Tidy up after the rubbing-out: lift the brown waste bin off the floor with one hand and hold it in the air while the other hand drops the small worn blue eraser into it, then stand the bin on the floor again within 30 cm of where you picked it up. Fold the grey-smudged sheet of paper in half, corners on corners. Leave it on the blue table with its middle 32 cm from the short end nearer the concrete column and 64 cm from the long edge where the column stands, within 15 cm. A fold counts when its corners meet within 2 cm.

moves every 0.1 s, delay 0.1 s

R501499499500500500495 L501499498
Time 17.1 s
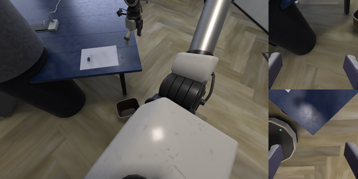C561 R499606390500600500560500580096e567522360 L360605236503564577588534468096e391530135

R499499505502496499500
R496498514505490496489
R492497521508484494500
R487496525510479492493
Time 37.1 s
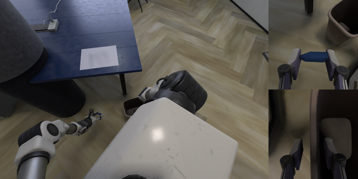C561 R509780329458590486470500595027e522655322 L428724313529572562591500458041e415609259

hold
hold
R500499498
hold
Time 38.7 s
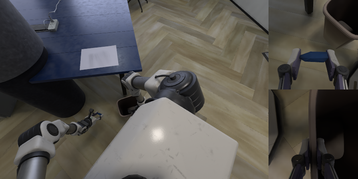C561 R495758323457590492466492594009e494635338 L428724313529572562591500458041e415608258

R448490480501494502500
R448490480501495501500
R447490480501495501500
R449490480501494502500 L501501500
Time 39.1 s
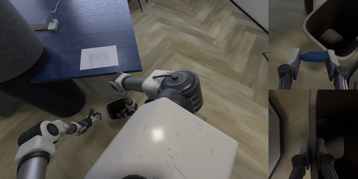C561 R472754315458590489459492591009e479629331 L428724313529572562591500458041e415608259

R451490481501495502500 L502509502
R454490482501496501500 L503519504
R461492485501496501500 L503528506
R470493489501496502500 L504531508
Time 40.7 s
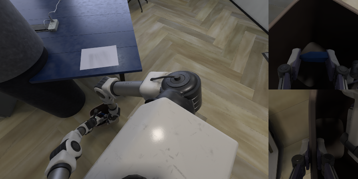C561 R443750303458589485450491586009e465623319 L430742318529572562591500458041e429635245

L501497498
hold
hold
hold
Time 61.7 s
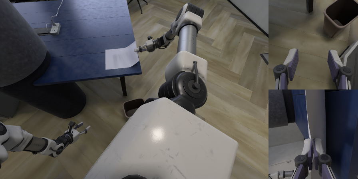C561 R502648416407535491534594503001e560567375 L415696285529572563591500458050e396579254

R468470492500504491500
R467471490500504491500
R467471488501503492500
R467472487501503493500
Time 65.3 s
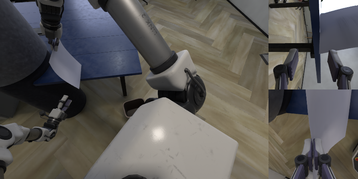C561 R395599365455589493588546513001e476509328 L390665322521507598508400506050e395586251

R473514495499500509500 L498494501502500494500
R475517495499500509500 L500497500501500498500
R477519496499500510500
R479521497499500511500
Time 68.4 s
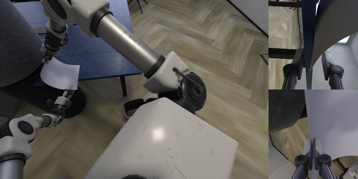C561 R373619362430571490570570511001e462531331 L393664342520503598500400503030e404593257

hold
L500499499500500500470
hold
hold
hold
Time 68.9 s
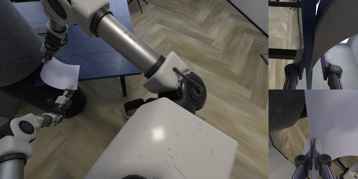C561 R373619362430571490570570511001e463531331 L393664342519503598500400503018e404593257

hold
hold
hold
hold
R502500499500500501500
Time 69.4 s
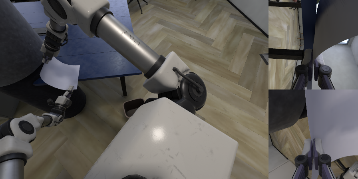C561 R373619362430571490570570511001e463531331 L393664342519503598500400503001e404593257

R504506499500500503500
R506513499499500505500
R508519500499499508500
R510522501499499509500 L501499499
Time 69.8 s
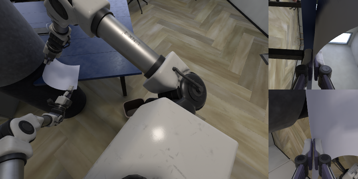C561 R374621362428568490567573510001e463532333 L393664342519503598500400503001e404593257

R513524502499500509500
R515524502499500509500
R516524502499500507500
R516524501499500505500
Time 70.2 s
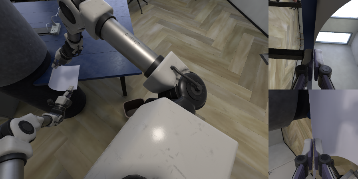C561 R379632363419558488557581509001e464539339 L393664342519503598500400503001e404593257

R518523501499500505500
R518522501500500504500
R519523502500500503500
R518522501499499503500
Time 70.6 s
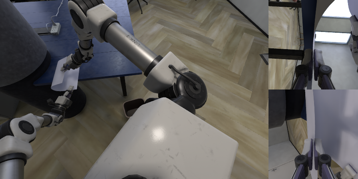C561 R386642365416552487551585508001e466547344 L393664342519503598500400503001e404593257

R517521501
R515520501
R513517501
R510512500
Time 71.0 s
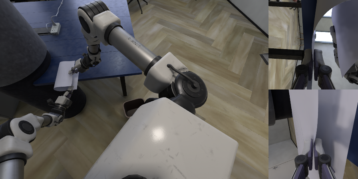C561 R394652366414550486549587508001e468555349 L393664342519503598500400503001e404593257

R505506499
R502501499
hold
hold
R500499499
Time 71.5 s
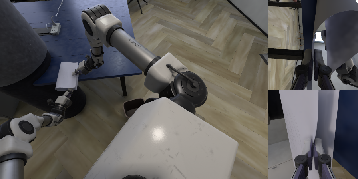C561 R396656366414550486549587508001e469557351 L393664342519503598500400503001e404593257

hold
R501501498
R501504498501501500500
R501507498
R501508497500501500500
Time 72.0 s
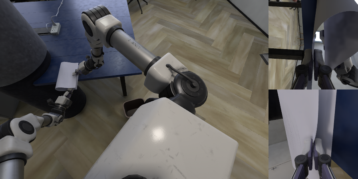C561 R396657366414550487549587508001e468558350 L393664342519503598500400503001e404593257

R501506497
R501503498
hold
R501500499
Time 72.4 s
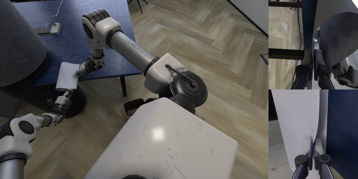C561 R396660366414550488549587508001e468560350 L393664342519503598500400503001e404593257

hold
hold
L500499498500500500517
hold
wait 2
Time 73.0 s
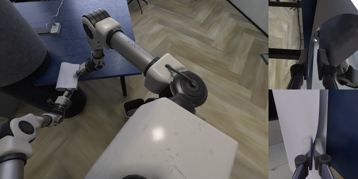C561 R396660366414550488549587508001e468561350 L393664342519503598500400503019e404593257

L500499495
L498498486
L495497477
L493496471
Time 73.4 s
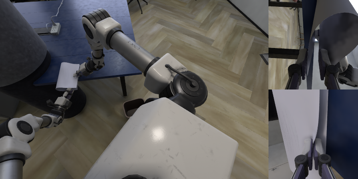C561 R396660366414550487549587508001e468561350 L392664340519503598500400504018e403592257

L489495473501497500526
L485492480501490500500
L483490489501486500540
L483488494501484500532
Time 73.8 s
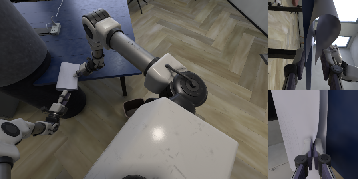C561 R397660366414550488549587508001e468561351 L388662329512503599500400503039e398586254

L484489497501485500525
L486491497501487500500
L490494498501491500500
hold
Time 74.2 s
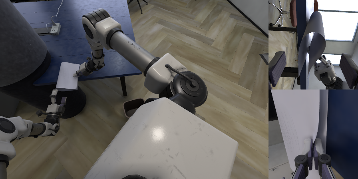C561 R396660366414550488549587508001e468561350 L380658327491502600499400502086e399581256

hold
hold
hold
L500499505
L499499512
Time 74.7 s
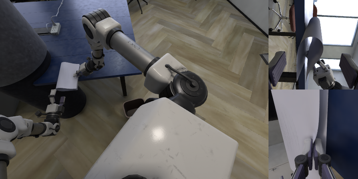C561 R396660366414550488549587508001e468561350 L379657328488502599499400501086e400581257

L498498518
L497499521
L498499521
L498499520
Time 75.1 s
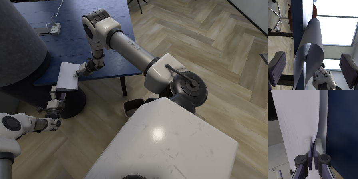C561 R396660366414550488549587508001e468561350 L378657335488501599499400501086e402583258

L498499517
L499499512
L500499506
hold
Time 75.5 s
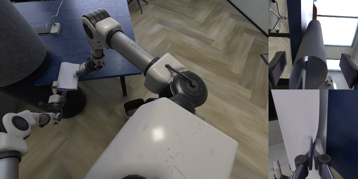C561 R396660366414550488549587508001e468561350 L377657343488501599499400501086e404586259

hold
L500498499500499500484
hold
L501499499500500500500
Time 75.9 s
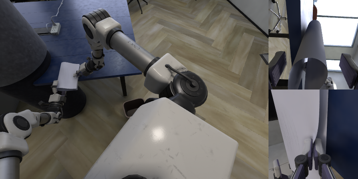C561 R396660366414550488549587508001e468561350 L377657344487501599499400501086e405586260

hold
L500499499500500500486
L499500499
L498501499500500500485
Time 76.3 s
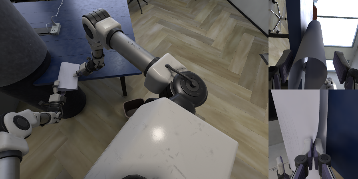C561 R396660366414550488549587508001e468561350 L377657344487502599499400502059e405586260

L497503498
L495505497500500500488
L493506497
L491506497500500500490
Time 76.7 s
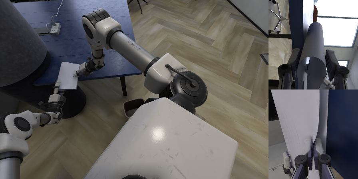C561 R396660366414550488549587508001e468561350 L376659343487502599499400502034e404588259

L490505497
L491505497500500500490
L493504498500500500490
L495504498500500500496
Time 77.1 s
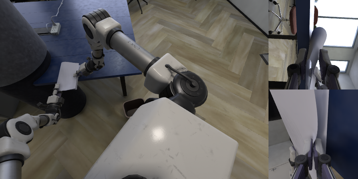C561 R396660366414550488549587508001e468561350 L372662343488502599499400502013e403593256

L497503498
L499501499
hold
hold
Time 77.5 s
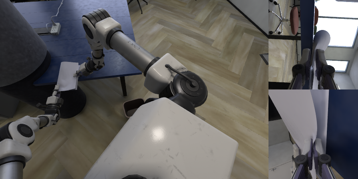C561 R396660366414550488549587508001e468561350 L370664343488502599499400502009e402596255

L501499499500500500495
hold
L501500499
hold
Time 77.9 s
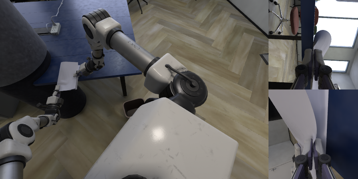C561 R396660366414550488549587508001e468561350 L370664343488502599499400502002e402596255

hold
hold
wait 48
R500495499500500500513
R502491499
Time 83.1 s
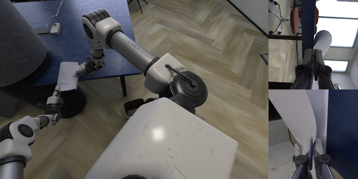C561 R397660366414550488549587508001e468561350 L370664343488502599499400502002e402596255

R508488499
R516488500
R520482502
R520476502500501500494
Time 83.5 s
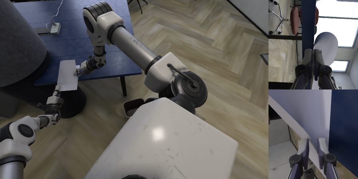C561 R401655366414550488549587507015e470556352 L370664343488502599499400502002e402596255

R512469501500507497495
R503464499500513494494
R497460497500516493500
R492459496499517493491
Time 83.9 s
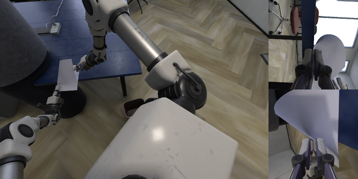C561 R405642367416554499554584501005e475541351 L370664342488502599499400502002e402596254

R484464495499516494500
R475472493500513495500
R464484490500507497500 L500499498
R456495488
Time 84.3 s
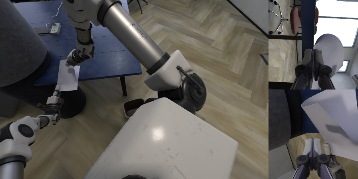C561 R397628365422561515560579488000e469525336 L370664343488502599499400502002e402596255

R454506487
R457513487 L501499500
R466522489
R478529493
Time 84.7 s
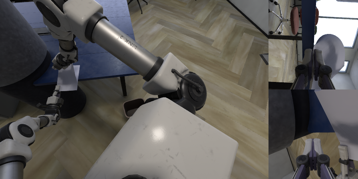C561 R378632360423562516560579487000e459532326 L370664343488502599499400502002e403596255

R489535496
R496538498
R499533499
R498526499
